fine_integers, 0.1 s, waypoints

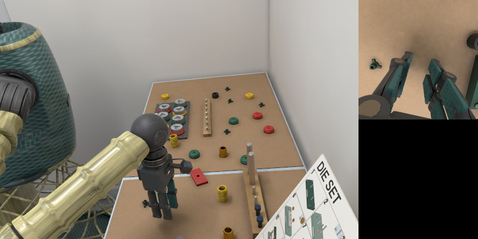R 458 -514 48, 0 0 -100, -51 -86 0, 30. Base. Camera 448 -1187 676, 10 87 -49, 97 -19 -13
45807,-51373,4828,-30275,8286,-32,3018,0,0,0

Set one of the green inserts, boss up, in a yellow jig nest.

43436,-47854,5828,-29771,10101,-72,3019,32,0,-9
